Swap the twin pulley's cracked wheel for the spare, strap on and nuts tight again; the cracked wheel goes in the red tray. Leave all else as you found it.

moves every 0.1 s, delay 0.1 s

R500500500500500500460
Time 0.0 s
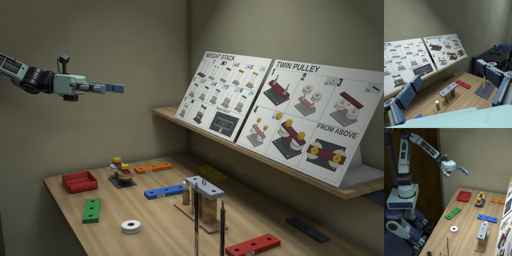C514 R443546573597507477479485403138e299504563

R503509511506494503460
R507523528515486507460
R508532537514481512460
R507536539506479515460
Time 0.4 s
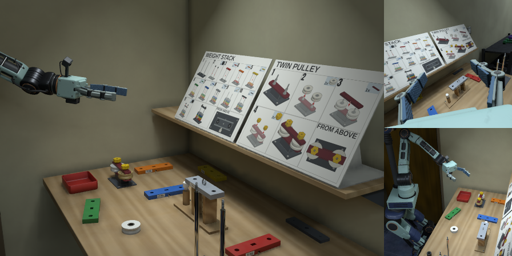C514 R445554583598518496496498400102e303501559

R505537539501479516460
R505538539498479517460
R503536538497481518471
R501533535496483518500
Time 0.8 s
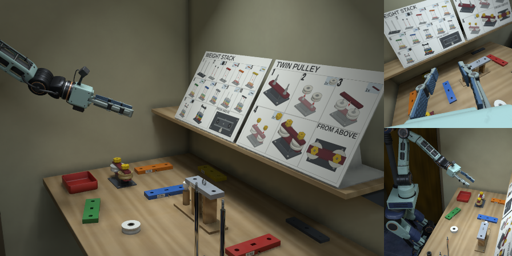C514 R447571599588542523526500403045e323491548

R499533535494483518500
R498535534492484519500
R496537534491485520500
R493540535489485521500e521519545
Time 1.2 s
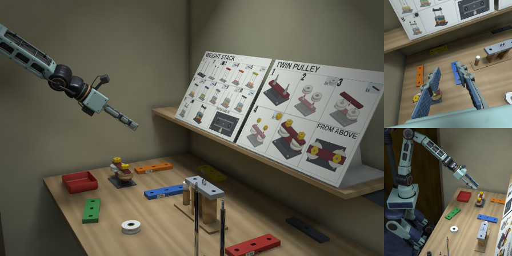C514 R446586614565568534547499412044e333493558

R493540533487487522500e523527551
R492540531486488522500e525535553
R490541529485490522500e530541551
R489540528484491522500
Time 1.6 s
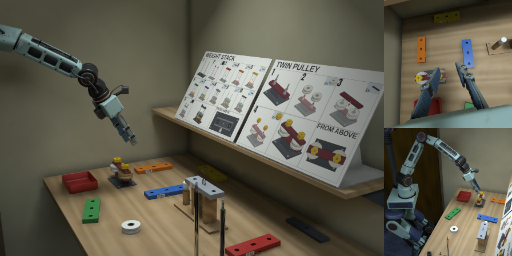C514 R443602626537589528561499420044e340503575

R488539526483492522500
R487538524482493521500
R488532519485495517500
R493517510493498509500
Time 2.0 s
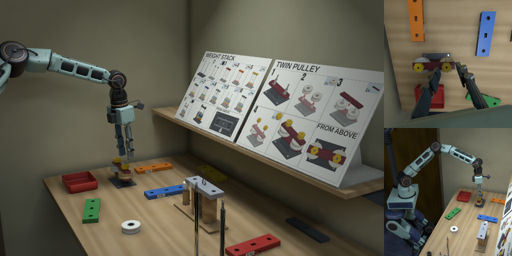C514 R437620638502600501569499428044e360530596

hold
hold
hold
hold
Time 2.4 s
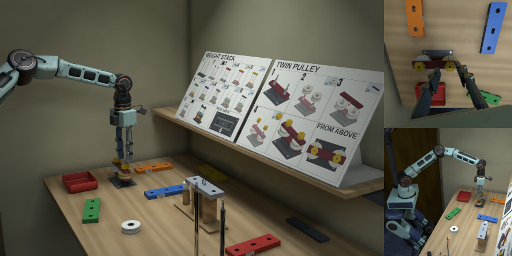C514 R437621638500600500570500428044e362532596

R500510497500500500500
R501519495
R501519497
R500513499
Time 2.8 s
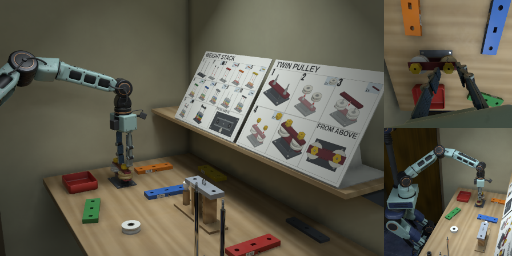C514 R437627637500600500570500428044e362534597

R500507499
hold
R500500500
hold
R500500500500500500471
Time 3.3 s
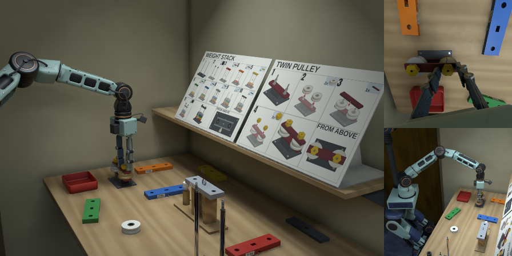C514 R437629637500600500570500428044e362534597

R500500500
hold
hold
hold
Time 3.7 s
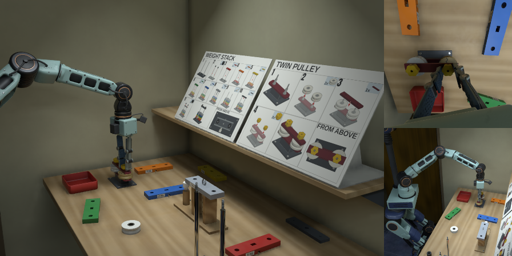C514 R437629637500600500570500428029e362534597

hold
R500500500500497500500
R500500500500477500500
R500500500500455500500
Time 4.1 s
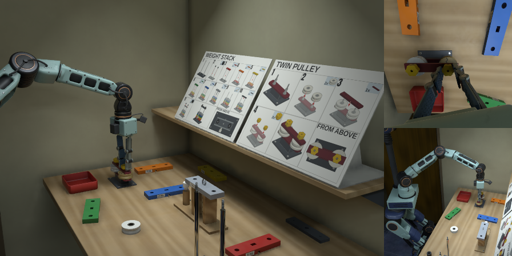C514 R437629637500600500571500429029e362534597

R499500501500445499500
R499500500500444499500e505492494
R499500500500443500500
R499500500500444500500
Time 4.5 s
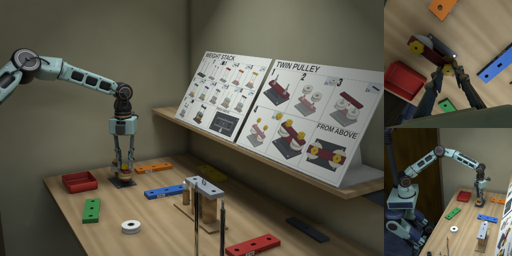C514 R437629637500600500600500508029e366530593

R499500500500443500500
R499500500500443500500
R499500500500443500500
R499500500501443500500
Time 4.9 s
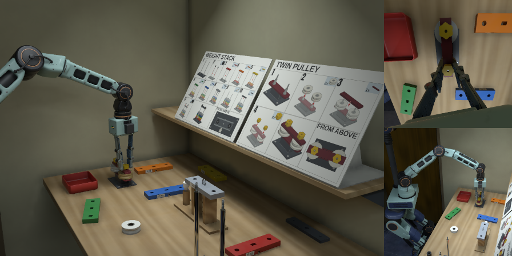C514 R437629637500600499559500581029e370527589

R499500500501444500500
R499500500500444500500
R499500500500444500500e508496492
R499500500500444500500
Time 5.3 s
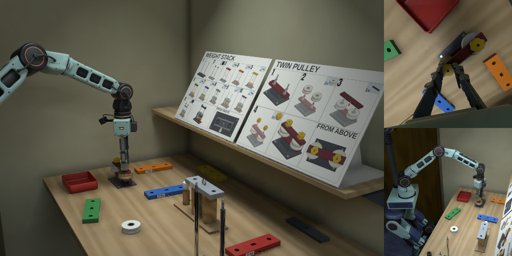C514 R437629637501600499476501597029e374524585

R499500500500444501500
R499500500500444501500
R499500501500443501500
R499500501500443501500
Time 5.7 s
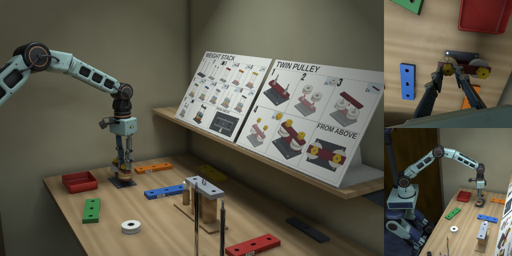C514 R437629637501600500411501546029e379523580

R499500501500444500500
R499500501500444500500
R499500501500443500500e509500493
R499500501500444500500
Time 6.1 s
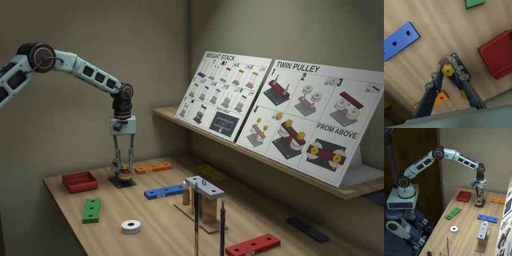C514 R437629637500600500407500462029e384522576

R499499501500444500500
R499499501500444500500
R499499501500444500500
R499499501500443500500
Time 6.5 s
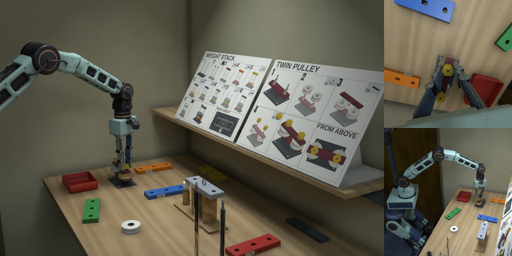C514 R437629637501600500468500405029e388523572

R499499501500444500500
R499499501500443500500
R499499501500443500500
R499499501500448500500
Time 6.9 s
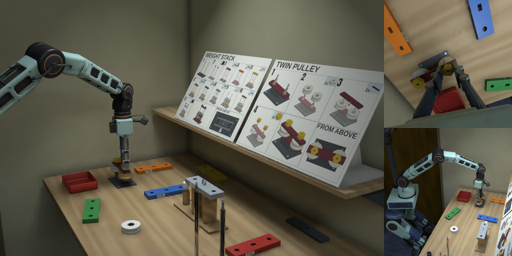C514 R437629637500600500551500414029e394524568

R499499501500468500500
R499499501500489500500
hold
hold
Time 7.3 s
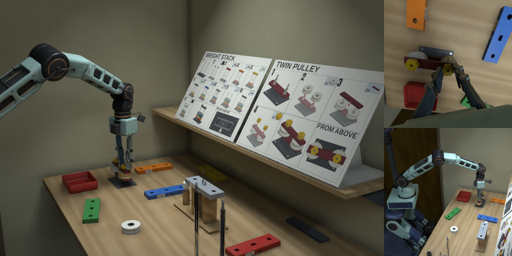C514 R437629637500600500580500440029e395525566

R500500500500500500500
hold
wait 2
R500500500500501500512
hold
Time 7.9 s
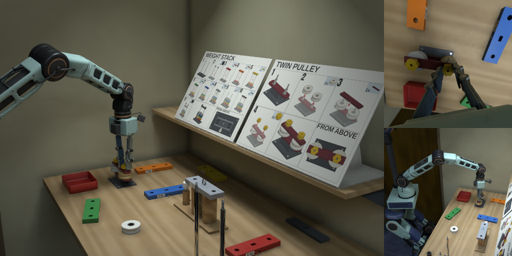C514 R437629637500600500580500441029e395525566

hold
hold
R500500500500509500500
R499500501499531500500
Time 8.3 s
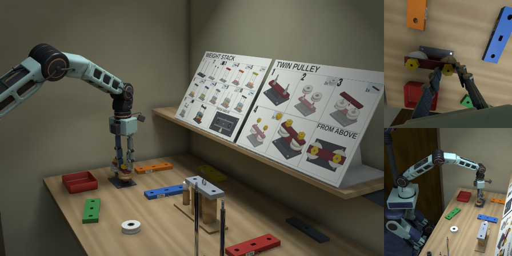C514 R437629637500600500579500439041e395525566

R499499501500549500500
R500499501500556500500
R500500499500557500500
R500501500500556500500
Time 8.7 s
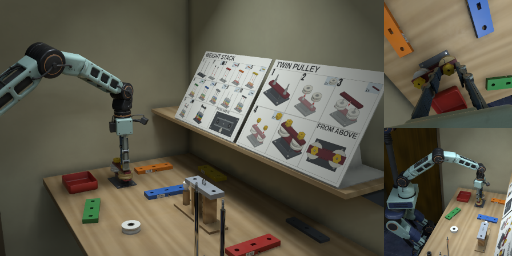C514 R437628637500600500508500400041e391523570

R500500500500557500500
R500500500500557500500
R500500500500557500500
R500500500500556500500
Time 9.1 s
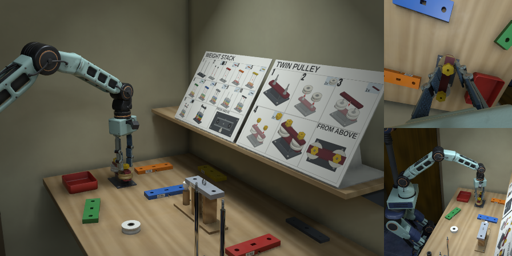C514 R437629637500600500430500429041e386523574

R500500500500556500500
R500500500500556500500
R500500500500556501500
R500500500500556501500
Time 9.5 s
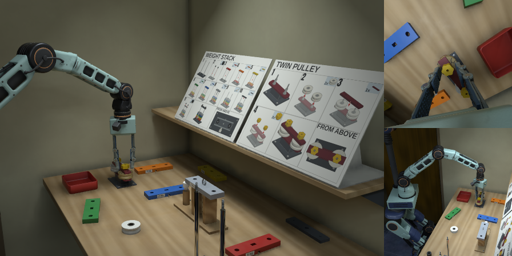C514 R437628637500600500400500507041e382523578

R500501500500556500500
R500500500500556500500e486502512
R500500500500556500500
R500500500499556500500
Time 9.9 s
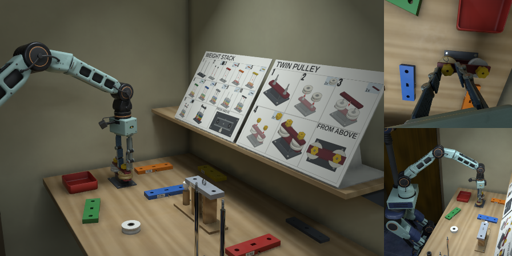C514 R437628637500600500432500573041e378523582

R500501499499556500500
R500501500500556500500
R500500500500557500500
R500500500500556500500
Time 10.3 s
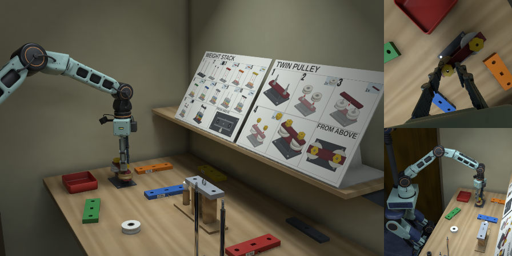C514 R437629637500600500511500599041e373525586

R500500500500557500500
R500500499500556500500
R500500500500556500500
R500500500500556500500
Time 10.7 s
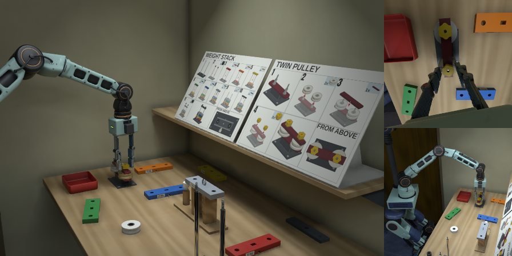C514 R437628637500600500582500557041e369527590

R500501500500557500500
R500500500500556500500
R500500500500556500500e490510511
R500500500500556500500
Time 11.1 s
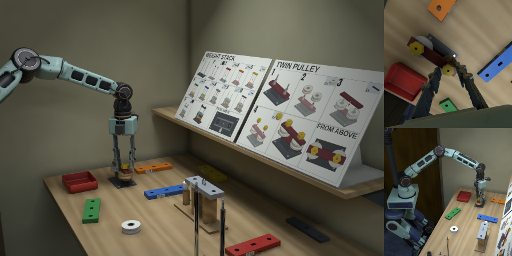C514 R437628637500600500597500474041e365530594

R500501500500547500500
R501500499499525500500
R500500500
R500500500500500500500
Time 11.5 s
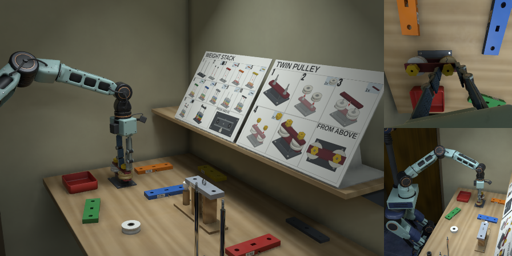C514 R437628637500600500569500427041e362534597

hold
R500500500500500500474
hold
hold
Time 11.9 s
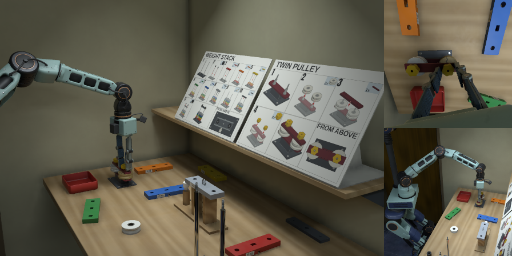C514 R437629637500600500569500427033e362534597

hold
hold
hold
R500500500500491500500
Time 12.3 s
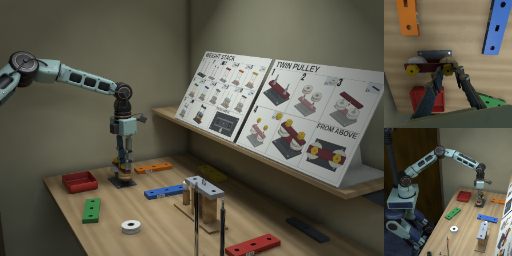C514 R437629637500600500569500427029e362534597

R500500500500468500500
R500500500500450500500
R500500501501444500500
R499500501501444500500
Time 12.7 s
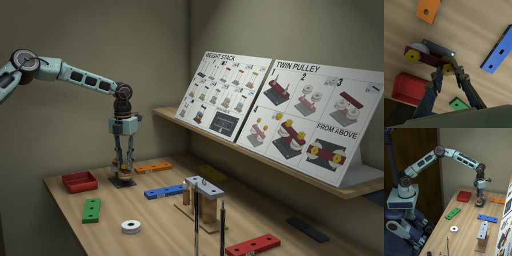C514 R437629637500600500596500473029e364532595

R499500500500444500500
R499500500500444500500e507494493
R499500500500443500500
R499500500500444500500
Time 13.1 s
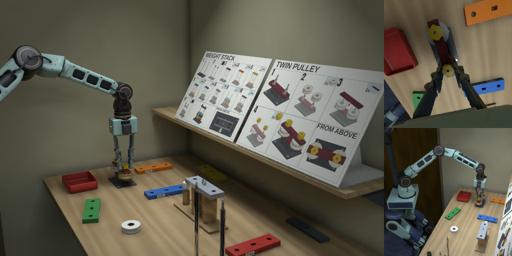C514 R437629637501600500577500564029e369527591

R499500500500443501500
R499500500500444501500
R499500500500444501500
R499500500500444501500
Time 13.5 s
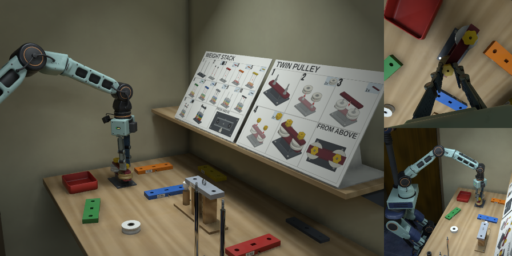C514 R437629637501600500513500599029e372525587

R499500500500443500500
R499499500500443500500
R499499499500444501500
R499499499500444501500e509498492
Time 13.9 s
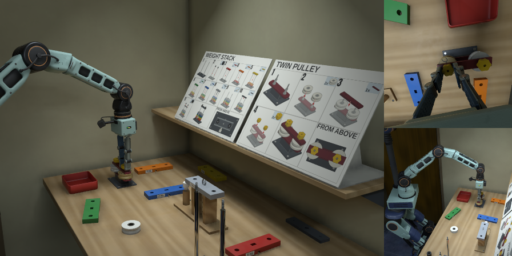C514 R437629637501600500433500574029e377523583

R499499499500444500500
R500499499500443500500
R500499499500443500500
R500499499500443500500
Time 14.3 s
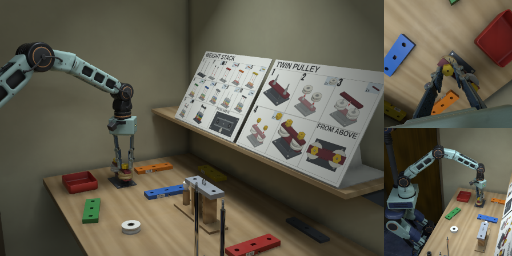C514 R437629637500600500401500487029e382522578

R500499499500445500500
R500499499500444500500
R500499499500443500500
R500499500500444500500
